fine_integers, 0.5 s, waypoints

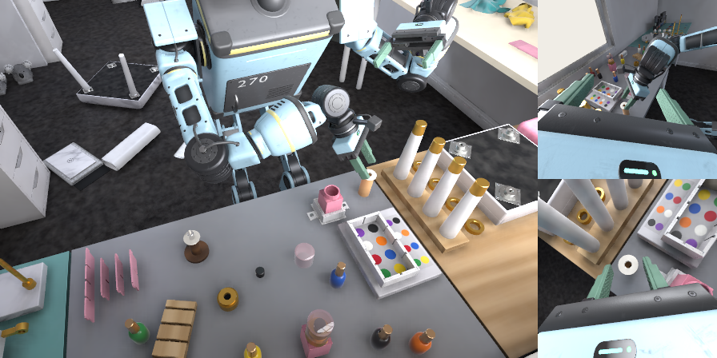R 478 134 105, 42 41 -81, 69 -72 -1, 52. L 376 236 325, 51 -82 -27, -84 -42 -34, 110. Base. Camera 951 -308 737, -62 22 -75, 35 94 -2
47774,13353,10455,-25868,-10319,-8296,5201,37563,23569,32492,17281,-14155,16154,11000,0,0,0

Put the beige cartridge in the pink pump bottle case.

48400,13888,9126,-25801,-10419,-8279,5201,37568,23575,32494,17272,-14174,16172,11000,-45,-17,-1
